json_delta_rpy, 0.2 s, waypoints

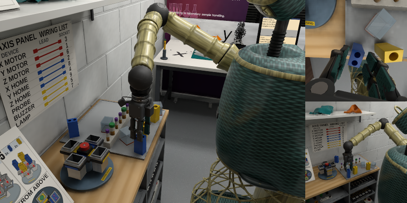R 489 183 106, 0 -1 -100, -25 -97 1, 42. Camera 276 907 653, 20 -86 -48, -97 -24 3

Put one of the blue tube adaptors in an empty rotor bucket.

{"arm": {"position": {"x": -0.1, "y": 0.2, "z": -8.0}, "rotation": {"roll": 0.1, "pitch": 0.0, "yaw": 0.5}}}
